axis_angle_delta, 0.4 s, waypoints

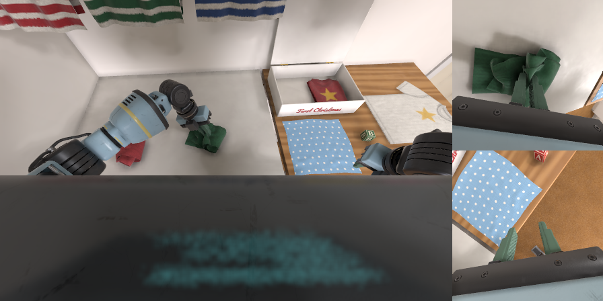R 318 -392 277, 29 -22 -93, -61 -79 0, 40. L 521 77 158, -4 -36 -93, -11 -93 36, 8. Base. Head 0 62. Camera 136 0 729, 47 0 -88, 0 -100 0

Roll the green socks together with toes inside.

right position: 0.0 0.0 0.0; rotation: 0.53 0.48 -0.70 0.1
left position: 0.1 0.4 -0.1; rotation: 0.94 0.20 -0.28 0.3; gripper: 4.8
base: 0.0 0.0 0.0
